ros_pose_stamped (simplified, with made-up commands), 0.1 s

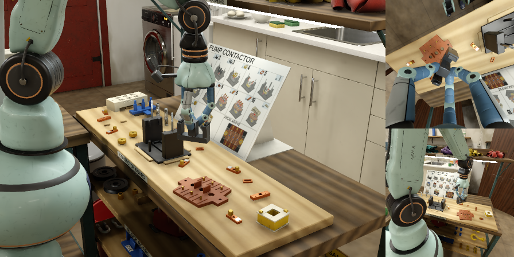R 305 -184 192, 0 -1 -100, 80 60 0, 11, tips 0 -30 145, 5 2 146, -5 2 145. Base. Camera -238 -1069 589, 48 79 -37, 86 -52 0
pose: {position: {x: 0.3052, y: -0.1845, z: 0.1920}, orientation: {x: 0.447, y: 0.895, z: -0.004, w: 0.003}}
gripper: {position: 0.0110}
thumb: {thumb_x: 0.0000, thumb_y: -0.0298, thumb_z: 0.1455}
index: {index_x: 0.0046, index_y: 0.0021, index_z: 0.1457}
middle: {middle_x: -0.0052, middle_y: 0.0022, middle_z: 0.1452}
base: {forward: 0.0000, left: 0.0000, turn_left: 0.000}

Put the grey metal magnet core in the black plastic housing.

pose: {position: {x: 0.3145, y: -0.1300, z: 0.2090}, orientation: {x: 0.519, y: 0.855, z: 0.000, w: 0.001}}
gripper: {position: 0.0246}
thumb: {thumb_x: 0.0000, thumb_y: -0.0055, thumb_z: 0.1348}
index: {index_x: -0.0249, index_y: -0.0144, index_z: 0.1184}
middle: {middle_x: 0.0234, middle_y: -0.0132, middle_z: 0.1191}
